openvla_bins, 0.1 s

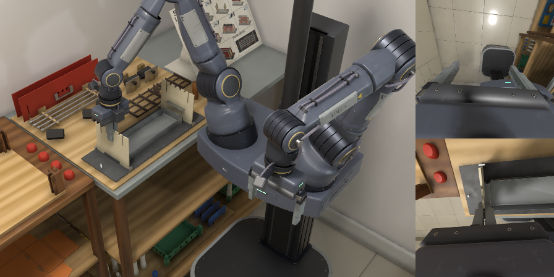R -299 -8 1658, -7 80 59, 64 -42 64, 3. L 153 155 1220, -2 76 65, -77 -42 48, 110. Base. Camera 1178, 2 -76 -64

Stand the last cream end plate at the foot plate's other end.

128 128 128 128 128 128 55 128 128 128 128 128 128 255 128 128 128
